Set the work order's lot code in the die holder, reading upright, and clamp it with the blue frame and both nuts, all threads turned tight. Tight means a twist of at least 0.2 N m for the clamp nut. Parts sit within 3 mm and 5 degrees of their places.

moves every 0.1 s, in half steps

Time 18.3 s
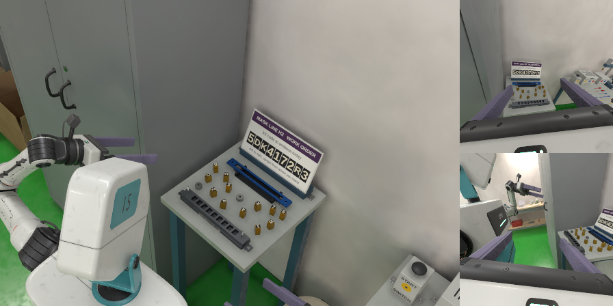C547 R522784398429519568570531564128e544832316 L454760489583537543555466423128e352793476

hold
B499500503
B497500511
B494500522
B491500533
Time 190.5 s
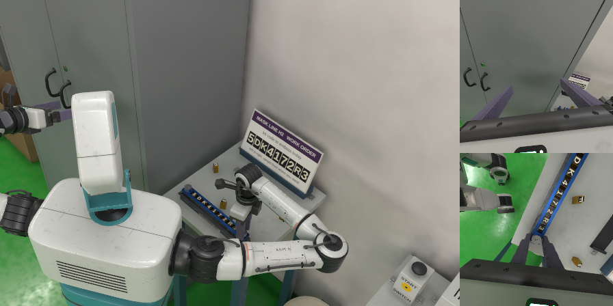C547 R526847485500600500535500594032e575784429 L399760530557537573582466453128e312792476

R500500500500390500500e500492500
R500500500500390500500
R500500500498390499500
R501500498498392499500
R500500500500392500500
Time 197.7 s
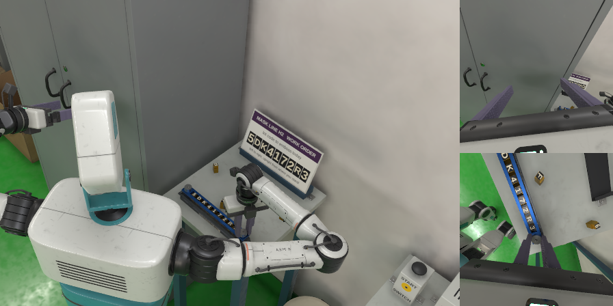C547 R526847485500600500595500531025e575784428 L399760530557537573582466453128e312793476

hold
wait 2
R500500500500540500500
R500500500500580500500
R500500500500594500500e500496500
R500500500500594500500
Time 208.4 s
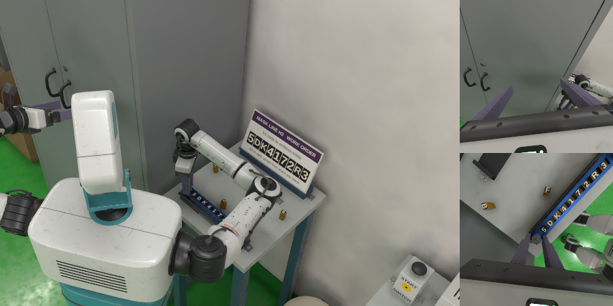C547 R480847529500600500489500401032e537793482 L399760530557537573582466453128e312793476

R500500500500402500500
R500500500500400500500
R500500500500400500500
R500500500500398500500
R500500500500398500500
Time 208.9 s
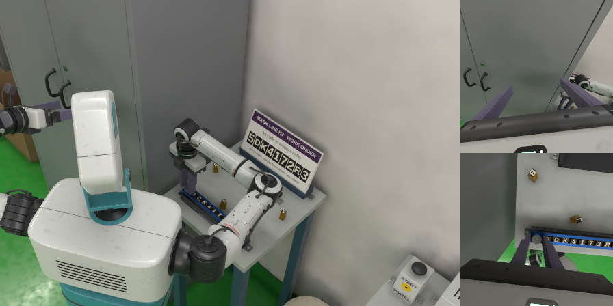C547 R480847529500600500569500427032e537790482 L399760530557537573582466453128e312793476

R500498500500398500500
R501500498500398500500
R500500500500398500500
R500500500500398500500
R500500500500400500500
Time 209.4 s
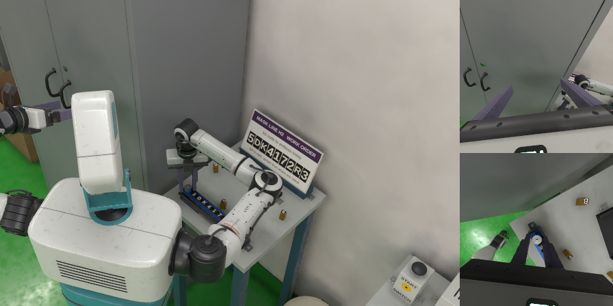C547 R480847529500600500597500526032e538788482 L399760530557537573582466453128e312793476

R502500501500400500500
R502500501500398500500
R500500500500398500500
R500500500500398500500
R500500500500398500500
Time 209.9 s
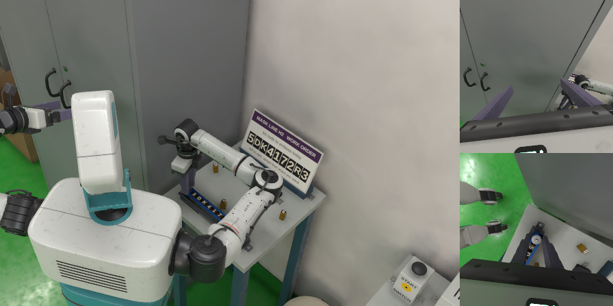C547 R480847529500600500533500594032e538786482 L399760530557537573582466453128e312793476

R500500500500406500500
R500500500500442500500
R500500500500480500500
hold
R500500500498500499468
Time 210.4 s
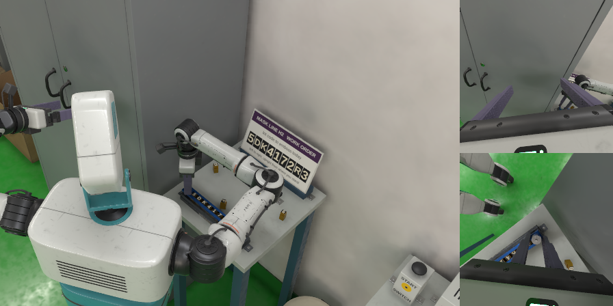C547 R480847529500600500498500600032e539785482 L399760530557537573582466453128e312793476

hold
hold
R500500500
hold
hold
R500500500500524500500
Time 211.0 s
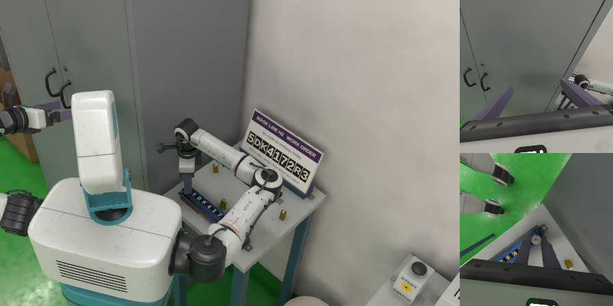C547 R480847529500600500500500600025e538785482 L399760530557537573582466453128e312793476

R500500500500548500500
R500500500500558500500
R500500500502558501500
R500500500502556501500
R501500498500554500500
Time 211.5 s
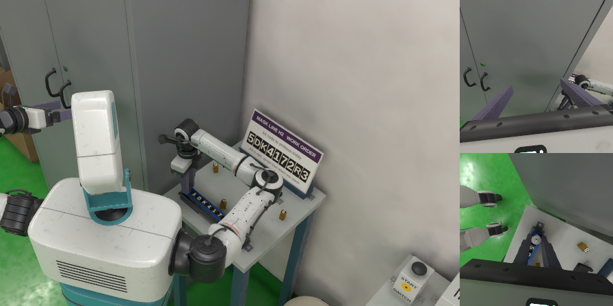C547 R480847529500600500550500586026e538786482 L399760530557537573582466453128e312793476

R501500498500534500500
R498500499
hold
hold
R498500499500500500510
R498500499500500500509
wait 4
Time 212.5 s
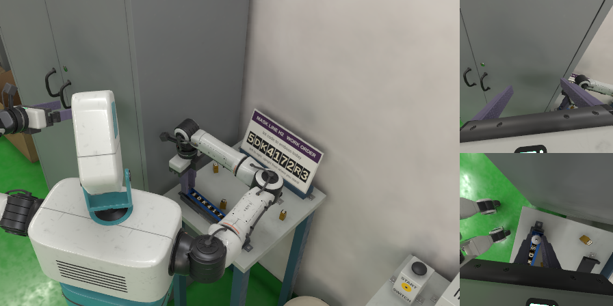C547 R480847529500600500559499581028e538786482 L399760530557537573582466453128e312793476

hold
hold
R502492501
R502476501
R505464498502500505500
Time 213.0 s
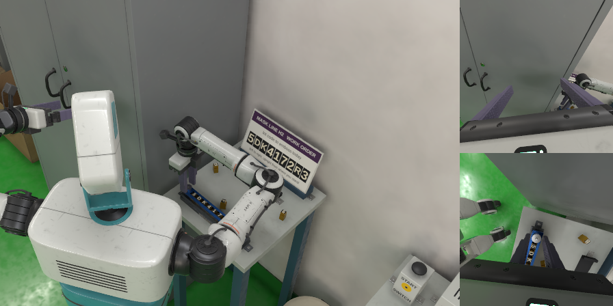C547 R480843529500600501559500581034e538785482 L399760530557537573582466453128e312793476

R512460492506500513500
R527458487514500525500
R541450477523500541500
R552444471527500551500
R558436467530500556500
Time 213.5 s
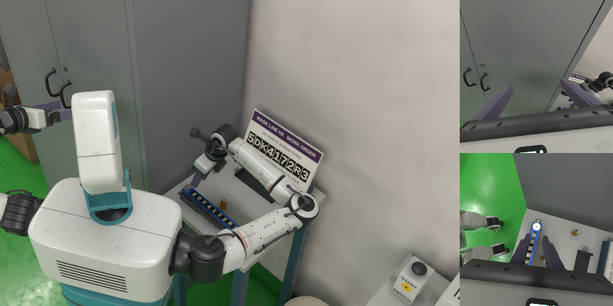C547 R490830523466592520558503581034e560786462 L400760530557537573582466453128e313793476

R558434467532500557500
R555436468530500555500
R546446475524500543500
R532464484515500527500
R517480494507500516500
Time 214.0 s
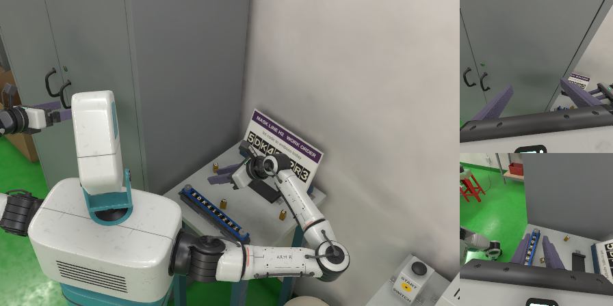C547 R502816516436566539556506582034e575787423 L399760530557537573582466453128e312793476

hold
R503500499
R501502498500500500500
hold
hold
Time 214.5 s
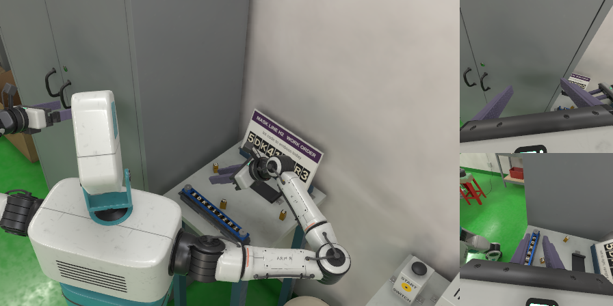C547 R503815516434564540556507582034e576786421 L399760530557537573582466453128e312793476

hold
hold
hold
hold
hold
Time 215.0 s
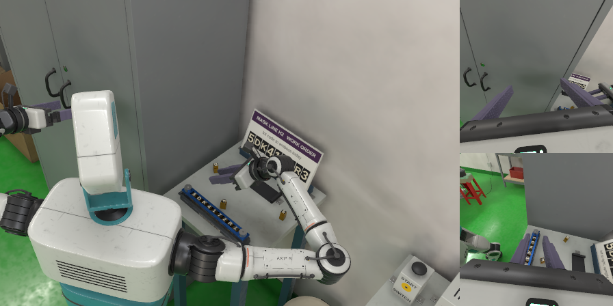C547 R503815516435564540557507582034e576786421 L399760530557537573582466453128e312793476

done
